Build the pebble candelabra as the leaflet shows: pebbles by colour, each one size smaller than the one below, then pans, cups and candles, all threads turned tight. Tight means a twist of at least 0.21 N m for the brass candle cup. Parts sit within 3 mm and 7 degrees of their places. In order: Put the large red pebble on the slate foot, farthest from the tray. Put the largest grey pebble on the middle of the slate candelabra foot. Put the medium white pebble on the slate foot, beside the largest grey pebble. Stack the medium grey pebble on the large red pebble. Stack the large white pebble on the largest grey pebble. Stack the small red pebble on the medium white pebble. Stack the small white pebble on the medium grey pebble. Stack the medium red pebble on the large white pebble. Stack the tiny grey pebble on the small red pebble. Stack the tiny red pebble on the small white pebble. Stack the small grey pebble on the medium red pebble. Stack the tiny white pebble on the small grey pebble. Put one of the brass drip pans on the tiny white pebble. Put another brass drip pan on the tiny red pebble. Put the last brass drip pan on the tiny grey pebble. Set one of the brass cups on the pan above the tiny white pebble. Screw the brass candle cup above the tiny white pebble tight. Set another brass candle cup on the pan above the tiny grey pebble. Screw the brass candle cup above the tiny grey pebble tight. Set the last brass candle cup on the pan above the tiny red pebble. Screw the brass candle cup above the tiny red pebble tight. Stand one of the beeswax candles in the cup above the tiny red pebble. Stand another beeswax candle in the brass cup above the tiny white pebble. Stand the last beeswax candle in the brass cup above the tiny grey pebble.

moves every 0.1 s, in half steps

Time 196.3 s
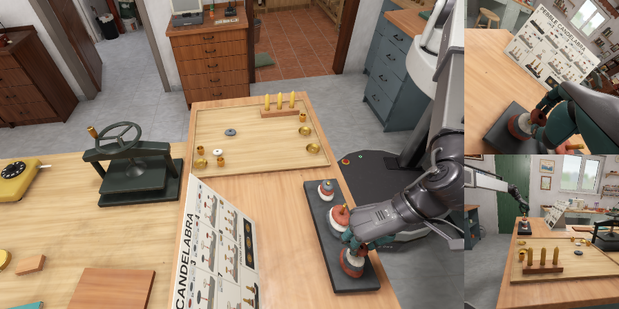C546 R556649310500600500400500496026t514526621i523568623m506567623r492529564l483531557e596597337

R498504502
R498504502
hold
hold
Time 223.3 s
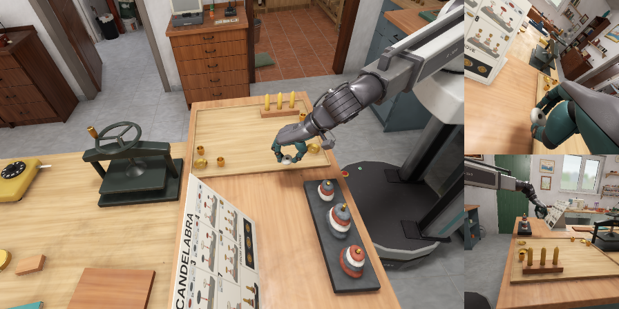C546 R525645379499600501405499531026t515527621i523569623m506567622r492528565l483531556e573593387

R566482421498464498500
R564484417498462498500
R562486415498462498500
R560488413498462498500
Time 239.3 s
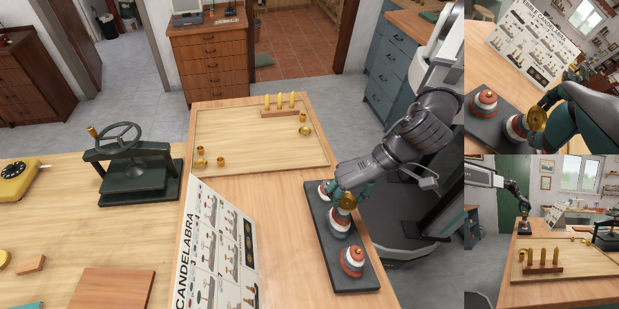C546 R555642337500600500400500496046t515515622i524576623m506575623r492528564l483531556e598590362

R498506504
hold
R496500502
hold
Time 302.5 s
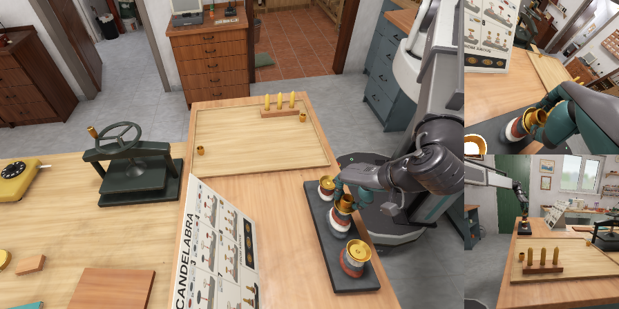C546 R555641337500600500432500573033t515523622i524572624m506571623r492529567l483531559e587589340

R500498504500396502500t500495500i500504499m500505500r499501506l500500508
R500498504500392502500t500499500r500502506l500500505
R500498504498392502500r500502505l500500506
R498498502498394500500l500500505
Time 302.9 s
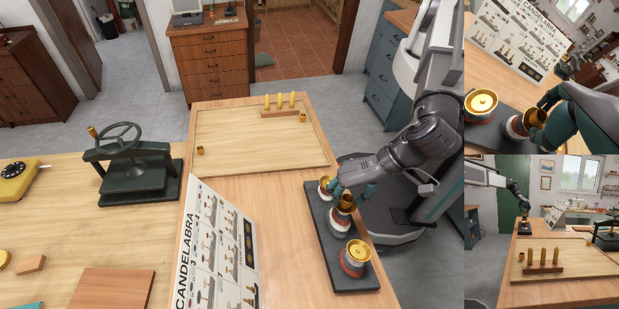C546 R556641337501600500400501504039t515521622i524574623m506574623r492531575l483531566e596589358

R498498504498394502500r499500503
R498498502498392502500l500501502
R498498504498394500500r500500502l500501502
R496498504498394500500r500500501
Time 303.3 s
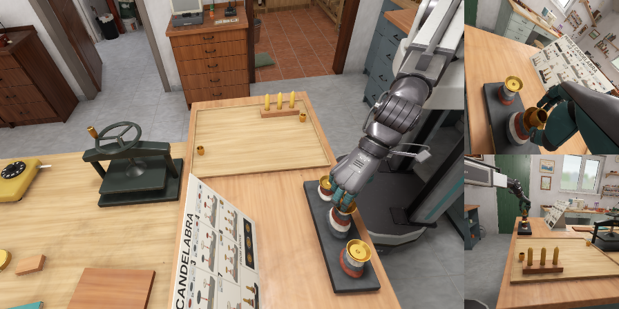C546 R556641337500600502426501433038t515521622i524575623m506574623r491531578l482531569e590589376

R496496502496396500500l500501502
R496496500496394500500
R496498500498394498500
R496498502498392498500
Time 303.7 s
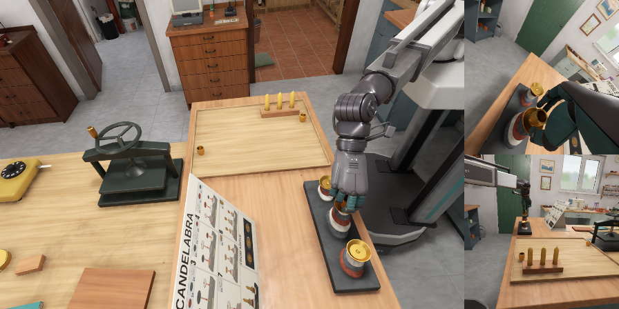C546 R555641337499600501494501400038t515521622i524575623m506574623r491531579l482532570e574589382

R498498502498392498500
R498498500500392498500
R498498500500394498500
R498498500500392496500
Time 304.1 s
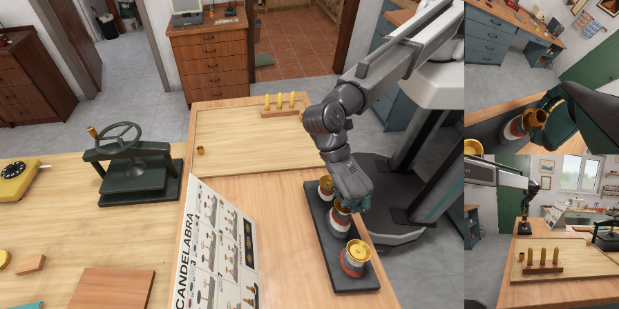C546 R555641337498600499567501425038t515521622i524575623m506574623r491531579l482532570e555589374

R500498502502392496500
R500498502502396498500
R500496500502412498500
R498496500502434498500
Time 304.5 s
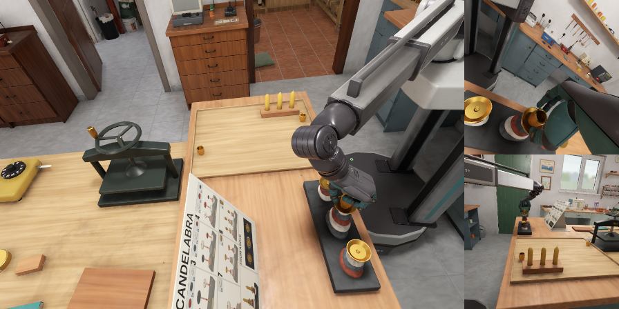C546 R556641336499600499599501484038t515521622i524575623m506574623r491531579l482532570e546589357

R498498502502464498500
hold
hold
hold
Rt500503500i500497500m500497500
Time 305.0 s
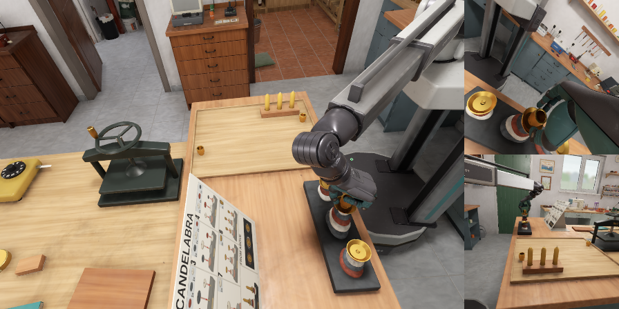C546 R556641337500600500600500495038t515521622i524575623m506574623r491531579l482532570e545589353

R500500504t500507500i500494500m500494500
Rt500510500i500491500m500491500
R498498504500502500500t500504500i500491500m500496500
R498498502500516500500t500499500i500496500m500495500
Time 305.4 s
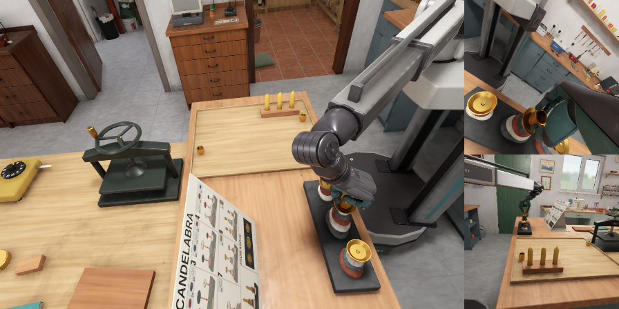C546 R556641337500600500600500493024t515527622i524566623m506566623r491531579l482532570e545589353

R500498502500534500500t500502499i500499500m501500500
R498500504500562500500t502517494i498493498m500493497r500499497l501500499
R496500504498586500500t504531487i498487496m499487494r500499496l501499497
R498498504498600500500t506537482i497482494m499482491r500499496l502499496
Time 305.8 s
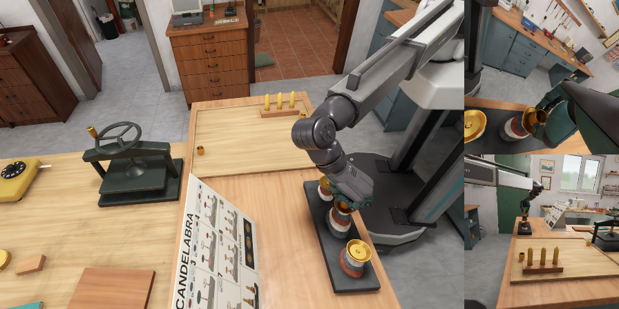C546 R555641337500600500584501446020t513529621i524565623m506564622r491531576l482531568e547589364

R498498504498602500500t507537482i497480494m499481492r500499496l502499496
R500498504498602500500r500499496l502500496
R500498504498602500500t508535482r500499496l501499496
R500498504498602502500t507532484i497481494m501485493r500499496l501499496
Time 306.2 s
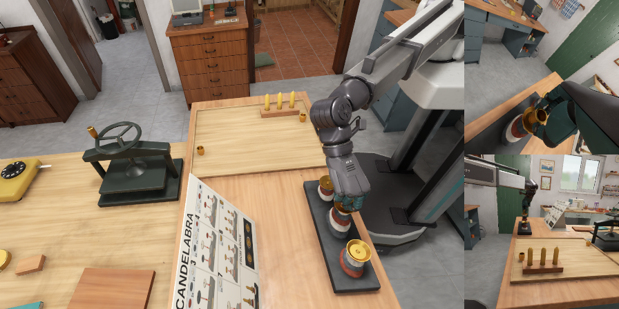C546 R555641337501600501524500403019t514530621i524566623m504563622r491529572l484530562e561589379

R500498502498602502500t506528487i498483495m501487494r500499496l500500497
R500498502498602502500t505525490i498485496m501489495r500499496l500500498
R500498502500602502500t505523491i498487497m501491496r500499496l500500498
R500498502500600502500t504520493i498489497m501492497r500499496l500501498
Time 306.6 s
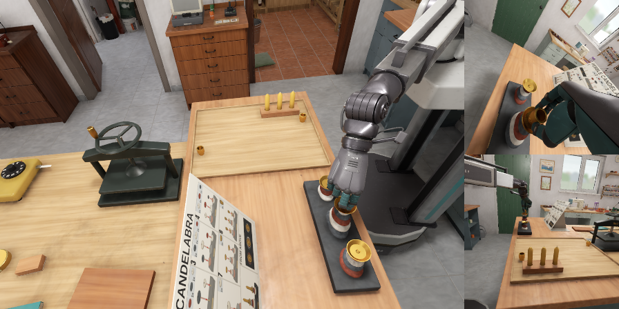C546 R555641337501600501451501413020t514530621i524566623m506564622r492528568l483530559e579589382

R500498502500600502500t504517494m500493497r500500496
R502498500500600502500l500501499
R500498500500604502500t504520493i497487497m500491497r500500497
R500498500500602502500t505525490i497485496m500489495r500500497
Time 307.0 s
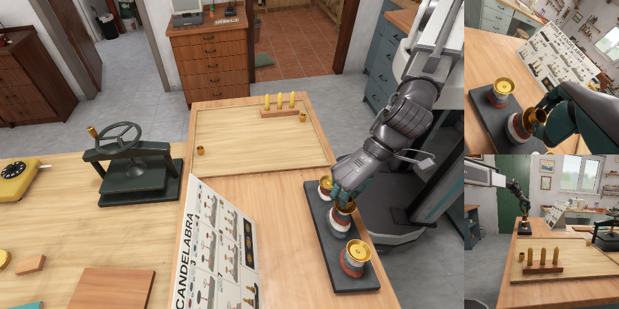C546 R555641337501600499405501469020t514529621i524566623m506563622r492528565l483531557e593589373

R500498500500602502500t505528488i497483495m500487494
R498498500502602500500r500501498
R498498500502604500500t505527488i498484495m500488495
R498498500502604500500m500489495
